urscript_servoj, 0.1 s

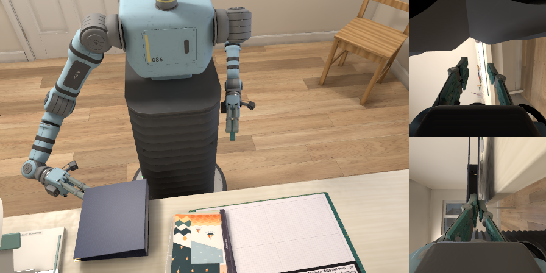R joints -1 36 52 139 -83 -31, 359 -297 31, 56 83 0, 0 0 -100, 2. L joints -66 10 116 -6 34 -87, 175 200 60, 97 -22 -12, -9 13 -99, 40. Torso joints 289. Camera 948 -37 928, -66 12 -75, 15 99 2
servoj([-0.0214, 0.6369, 0.8998, 2.4181, -1.4440, -0.5467]) # right
rq_move(250) # right
servoj([-1.1471, 0.1786, 2.0159, -0.1125, 0.5982, -1.5212]) # left
rq_move(170) # left
set_torso([0.289])

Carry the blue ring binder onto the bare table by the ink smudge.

servoj([0.0726, 0.6021, 0.6965, 2.3635, -1.5405, -0.6256]) # right
rq_move(255) # right
servoj([-1.1469, 0.1791, 2.0150, -0.1108, 0.5991, -1.5221]) # left
